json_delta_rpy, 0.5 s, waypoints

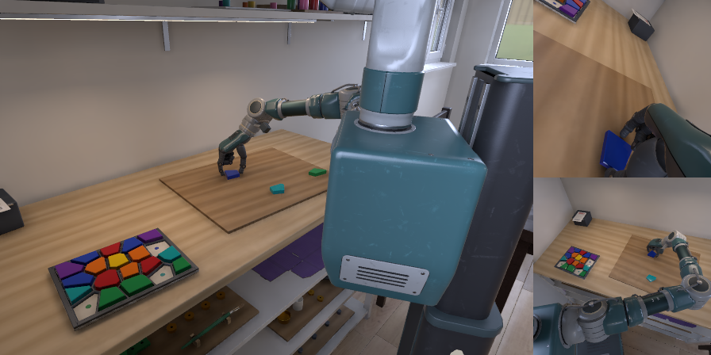R 475 -517 28, 0 1 -100, 82 57 1, 30, tips 15 16 125, 15 78 125, 7 43 74, -10 40 66, -21 39 59. Base. Camera 87 480 503, 23 -88 -42, -96 -27 2

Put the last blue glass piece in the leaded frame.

{"arm": {"position": {"x": 0.0, "y": 0.4, "z": -3.8}, "rotation": {"roll": -0.1, "pitch": -0.1, "yaw": -0.1}, "grip": 0.11, "thumb": {"thumb_x": 0.8, "thumb_y": 9.0, "thumb_z": -0.8}, "index": {"index_x": 0.8, "index_y": -10.9, "index_z": -0.8}, "middle": {"middle_x": 0.0, "middle_y": 0.0, "middle_z": -2.0}, "ring": {"ring_x": 0.0, "ring_y": 0.0, "ring_z": -2.0}, "little": {"little_x": 0.0, "little_y": 0.0, "little_z": -1.0}}}
